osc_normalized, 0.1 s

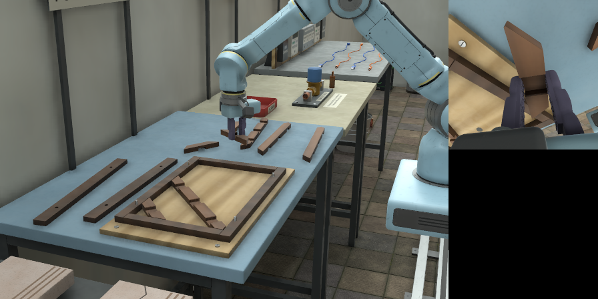R 598 157 76, 0 0 -100, -54 -84 0, 23. Base. Camera 78 1517 530, 35 -88 -32, -93 -37 -1

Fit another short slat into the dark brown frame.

[-0.104, 0.130, -0.002, -0.001, -0.003, -0.051, 1.00, 0.000, 0.000, 0.000]
